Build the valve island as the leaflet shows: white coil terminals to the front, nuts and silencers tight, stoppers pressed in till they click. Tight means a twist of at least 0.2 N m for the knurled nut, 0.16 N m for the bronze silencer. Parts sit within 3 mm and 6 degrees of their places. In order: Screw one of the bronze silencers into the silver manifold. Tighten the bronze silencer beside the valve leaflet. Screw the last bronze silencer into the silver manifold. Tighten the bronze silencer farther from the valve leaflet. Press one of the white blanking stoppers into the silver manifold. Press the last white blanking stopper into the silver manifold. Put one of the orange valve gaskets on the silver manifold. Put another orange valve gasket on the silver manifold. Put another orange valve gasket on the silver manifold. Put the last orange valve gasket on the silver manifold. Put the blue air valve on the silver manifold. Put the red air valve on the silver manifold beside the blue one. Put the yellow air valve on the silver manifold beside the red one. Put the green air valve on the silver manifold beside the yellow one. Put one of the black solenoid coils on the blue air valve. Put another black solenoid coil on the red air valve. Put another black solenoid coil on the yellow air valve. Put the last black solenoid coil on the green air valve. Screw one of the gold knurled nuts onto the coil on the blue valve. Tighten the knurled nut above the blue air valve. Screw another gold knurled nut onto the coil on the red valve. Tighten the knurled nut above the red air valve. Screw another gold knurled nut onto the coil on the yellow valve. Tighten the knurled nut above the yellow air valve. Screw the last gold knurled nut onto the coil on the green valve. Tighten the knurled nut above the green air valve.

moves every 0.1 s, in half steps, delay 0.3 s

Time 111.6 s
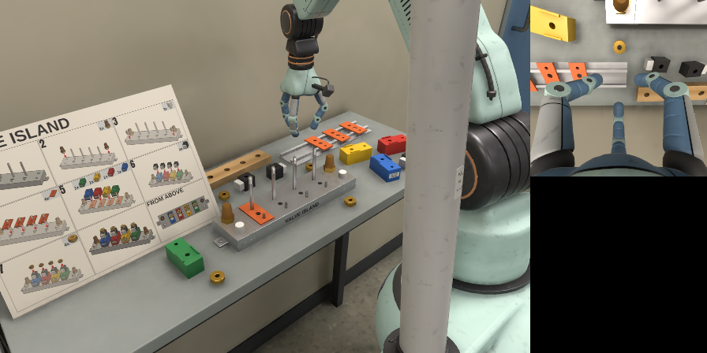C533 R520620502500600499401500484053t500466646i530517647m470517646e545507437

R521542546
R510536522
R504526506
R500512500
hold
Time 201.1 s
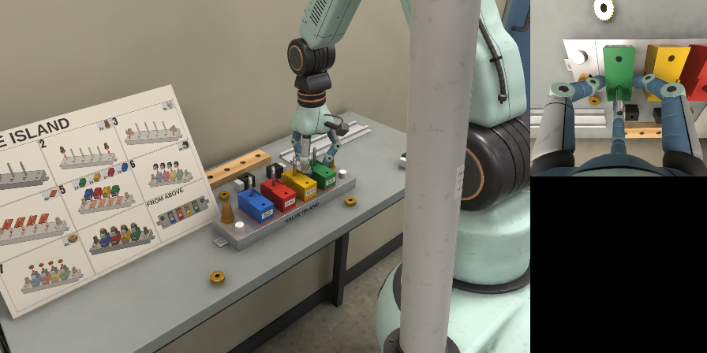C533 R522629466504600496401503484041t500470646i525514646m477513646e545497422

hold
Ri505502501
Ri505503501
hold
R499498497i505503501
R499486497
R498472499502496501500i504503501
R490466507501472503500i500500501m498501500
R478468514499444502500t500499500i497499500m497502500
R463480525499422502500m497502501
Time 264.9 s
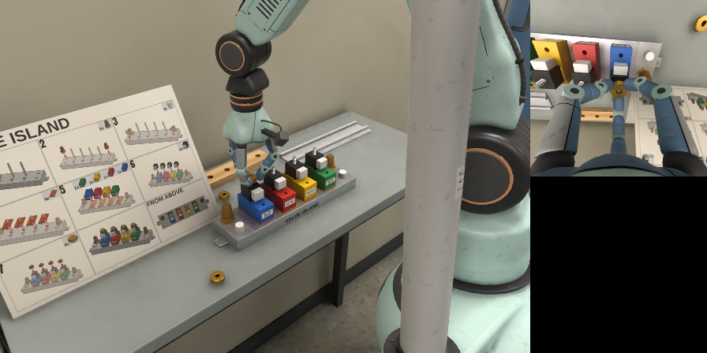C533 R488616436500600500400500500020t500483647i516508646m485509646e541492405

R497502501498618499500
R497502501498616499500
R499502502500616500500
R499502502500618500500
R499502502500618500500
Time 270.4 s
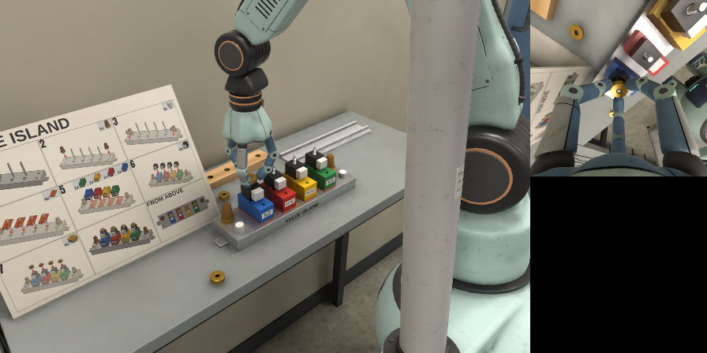C533 R488616436500600500574500433023t500482647i517510647m482510646e540492405

R500502500500530500500t500509495i488493493m511494494
R500500500500560500500t500510495i488493493m512493494
R500500500500586500500
R500500500500604500500t500509496m510494495
R501500498500614500500
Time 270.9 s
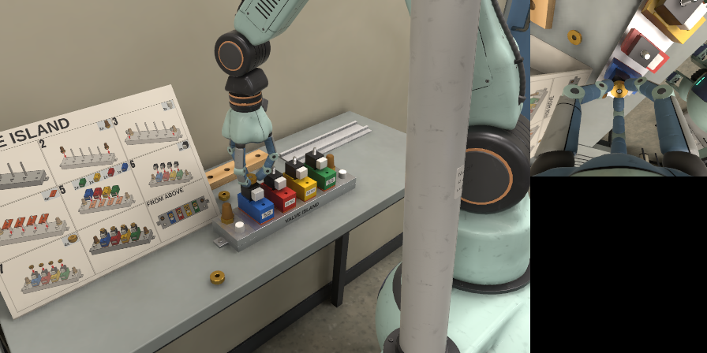C533 R487616436500600500556500417020t500483646i516509646m484510646e540492405

R501500498500616500500
R498500499500616500500
R498500499498616499500
R498500499498618499500
R498500499500616500500
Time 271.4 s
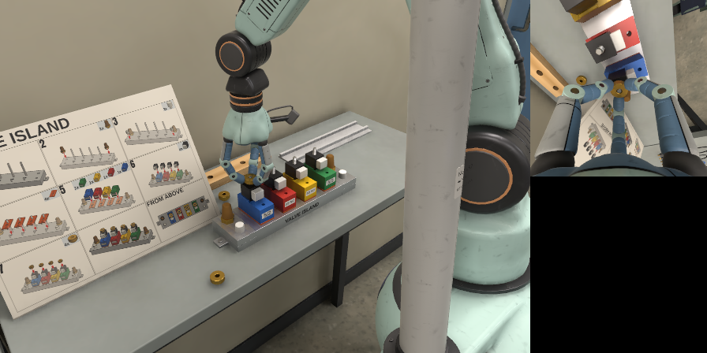C533 R488616436500600500456500410020t500483646i516508646m484509646e541492405

R498500499500616500500
R498500499500616500500i487495494m509494495
R498500499500614500500
R498500499500616500500
R497500501500614500500
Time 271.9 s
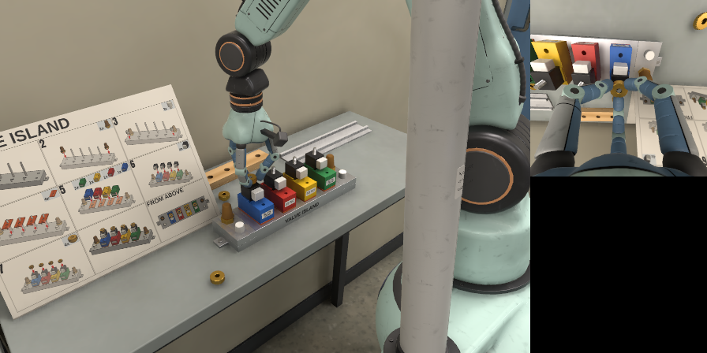C533 R488617436500600500400500499020t500483646i516508646m484509646e540492405

R497500501499618502500
R497500501499616502500
R497500501500616500500
R497500501500616500500
R497500501500614500500
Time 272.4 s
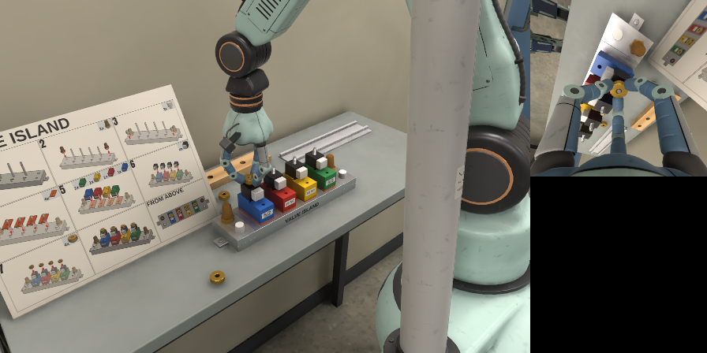C533 R488617436500600500455500589020t500483646i516509646m484508646e541492405

R499500502500616500500
R499500502500616500500
R499500502500616500500
R499500502500618500500
R499500502500616500500
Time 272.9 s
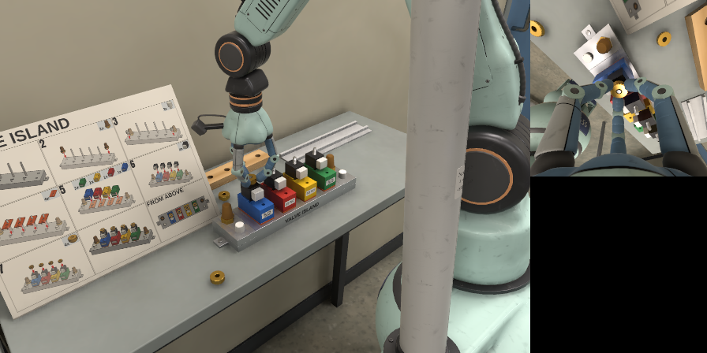C533 R488617436500600500560500580020t500483646i515509646m483509646e540492405

R500500500500614500500
R500500500500596500500
R500500500500574500500t500507497i492495496m508496497
R500500500500544500500t500502499i497498499m503499499
R500500500500516500500t500499500i501501500m499500500
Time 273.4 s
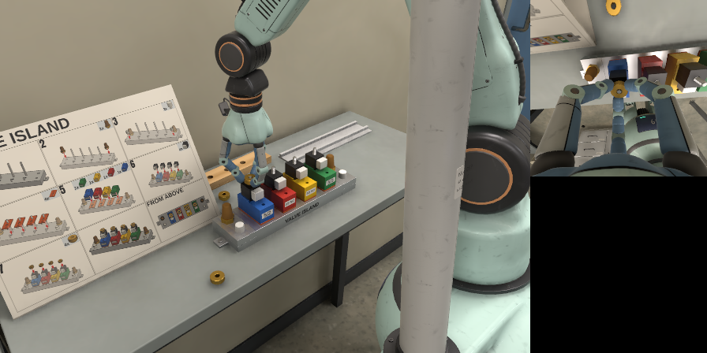C533 R487617436500600500599500489020t500483646i515509646m483509646e540492405

Rt500497500i502502500m497501500
Rt500495500i504503500m495502500
Rt500493500i504503500m495503500
Rt500495500i503502500m498502500
R500500500500496500500
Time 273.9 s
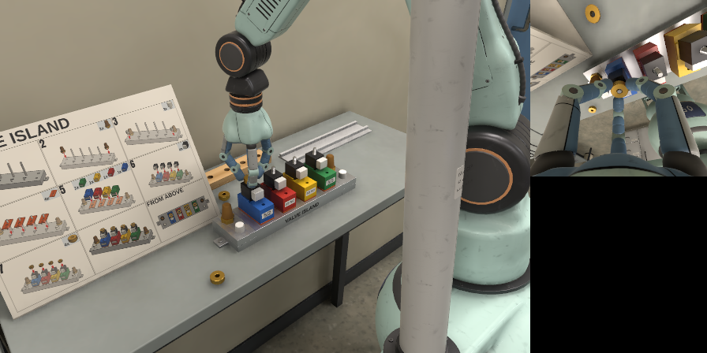C533 R487617436499600500595501469026t500480646i518511646m481510646e540492405

R500500500500472500500i501500500
R500500500500442500500
R500500500500414500500
R500500500500394500500
R500500500500388500500
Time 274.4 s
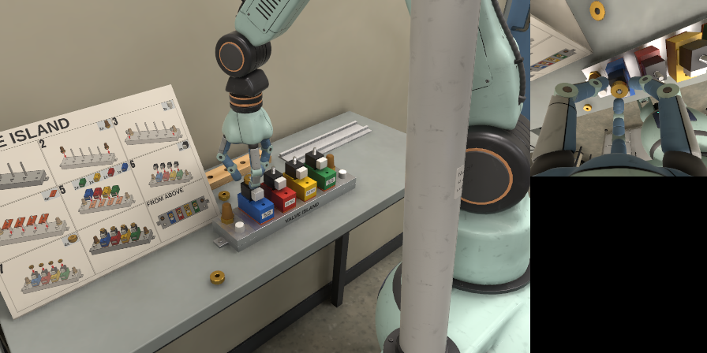C533 R487617436500600500600500491034t500475646i522513646m479513646e540492405

R500500500500384500500
R500500500502384501500
R500500500502382501500
R500500500500382500500
R500500500500384500500
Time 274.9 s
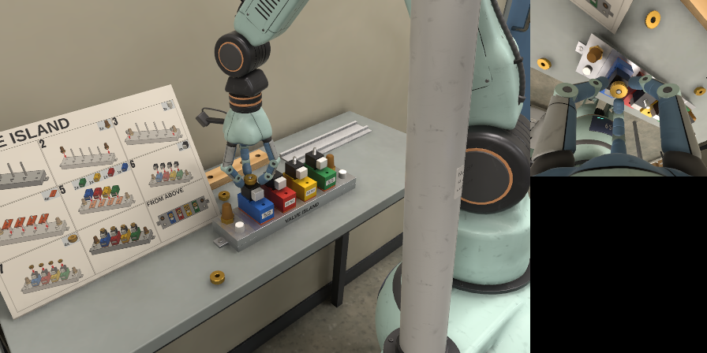C533 R487617436500600500557500582034t500475646i522512646m479513646e540492405

R500500500500386500500
R500500500500384500500
R500500500500386500500
R500500500500386500500
R500500500500386500500
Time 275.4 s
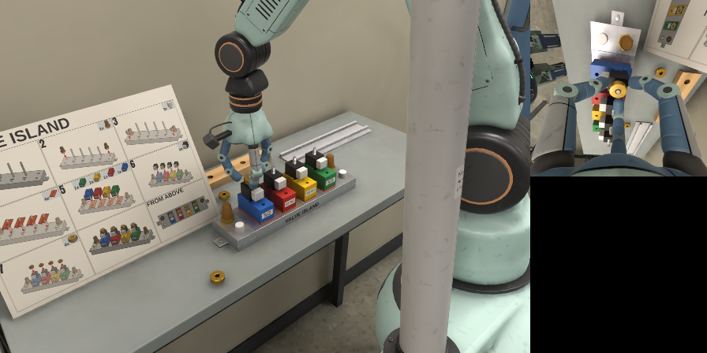C533 R487617436500600500450500587034t500475646i522512646m479513646e540492405

R500500500500386500500
R500500500500384500500
R500500500500382500500
R500500500500386500500
R500500500502384501500
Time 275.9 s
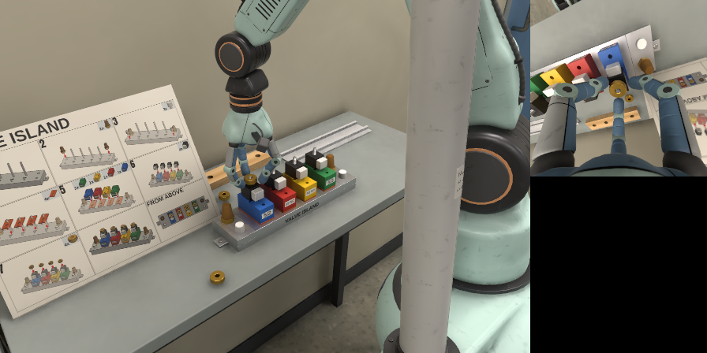C533 R487617436500600500400500494034t500475646i522512646m479513646e540492405

R500500500502384501500
R500500500500384500500
R500500500500386500500
R500500500500384500500
R500500500502384501500
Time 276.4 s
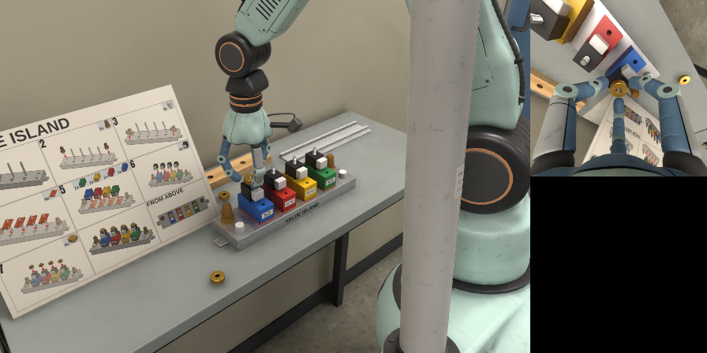C533 R487617436500600500460500409034t500475646i522512646m479513646e540492405

R500500500502388501500
R500500500500404500500
R500500500500426500500t500505500i496498500m503498500
R500500500500458500500
R500500500500482500500t500505500i496498500m503498500
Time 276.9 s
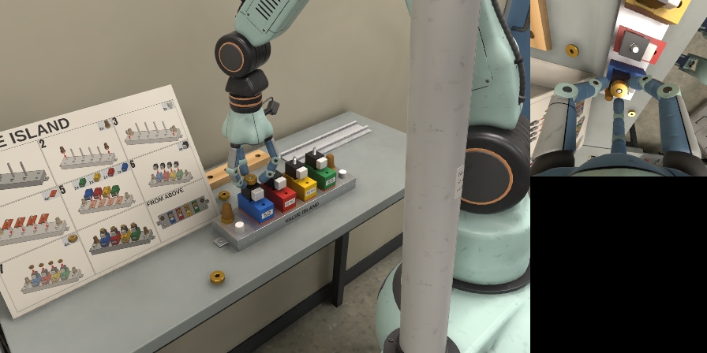C533 R487617436500600500559500420034t500475646i522512646m479513646e540492405

Rt500505500i496498500m503498500
Rt500504500i496498500m503498500
Rt500502500i501500500m503498500
Rt500499500i501500500m501499501
R500500500500506500500t500504498i494496497m504498498
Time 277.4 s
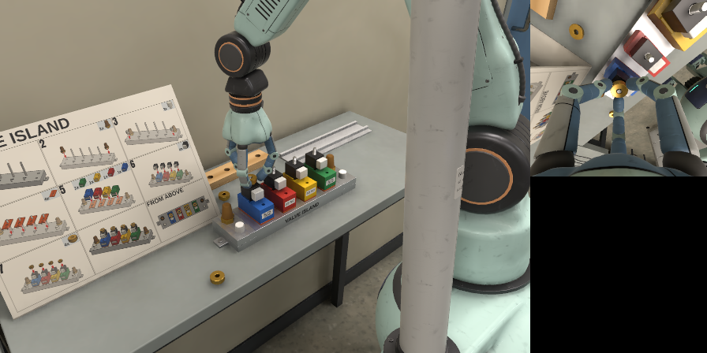C533 R487617436500600500574500433023t500482647i517510647m483510646e540492405

R500500500500530500500t500508497i489493495m508496496
R500500500500558500500t500507497i491495496m506496496
R500500500500586500500t500507497i490495496m507495496
R500500500500608500500t500507497i489495495m507494496
R500500500500614500500t500508497i488495495m508494496
R500500500500616500500t500509496i487494494m509493495
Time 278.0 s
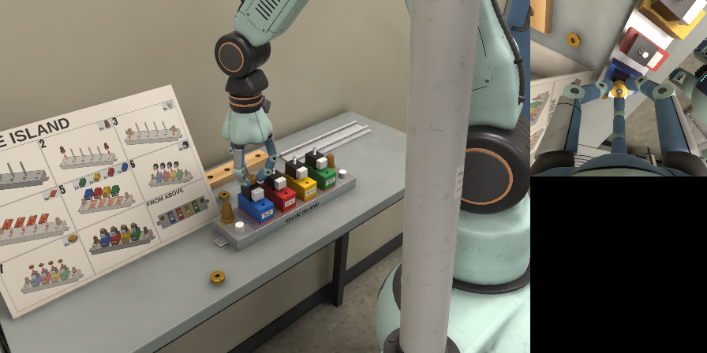C533 R487617436500600500550500413021t500483646i517509647m485510646e540492405

R498500499498616499500i486494494m510493495
R498500499498616499500
R498500499500618500500t500510496i487494494
R498500499500616500500
R498500499500616500500
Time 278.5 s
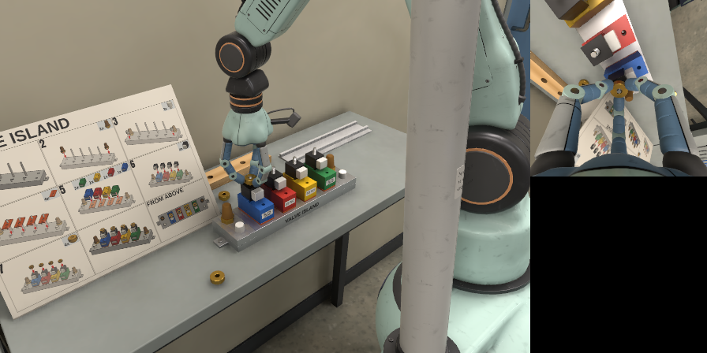C533 R488617436500600500446500416020t500483646i517509646m485509646e540492405

R498500499500616500500
R497500501500618500500
R497500501500616500500
R497500501499618502500
R497500501499616502500
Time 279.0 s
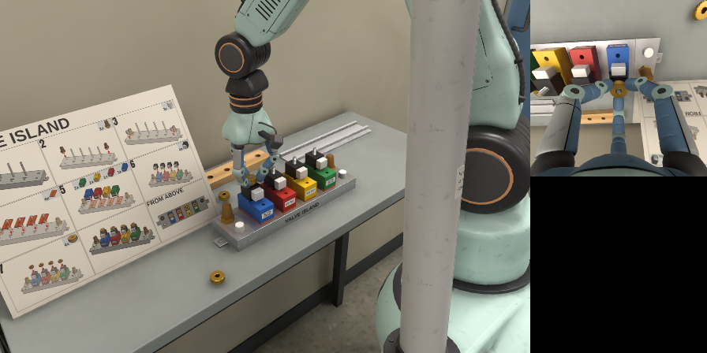C533 R488617436500600500401500510020t500483647i516509646m484509646e540492405

R499500502500614500500
R497500501500614500500
R497500501500618500500
R499500502500616500500
R499500502500616500500
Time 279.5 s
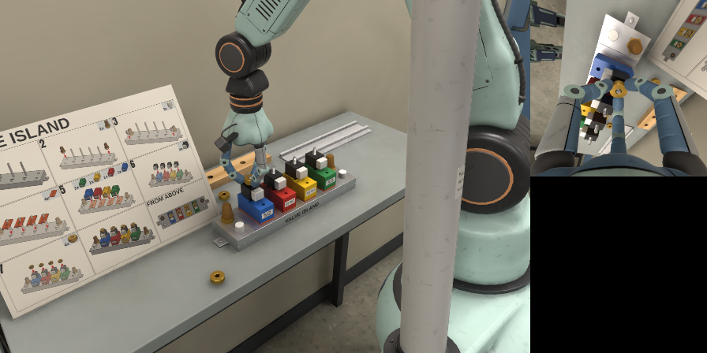C533 R488617436500600500465500594020t500483647i516509646m484509646e540492405

R500500500500616500500
R500500500500614500500
R500500500500616500500t500510495i489494494m511493494
R500500500500614500500
R500500500500612500500
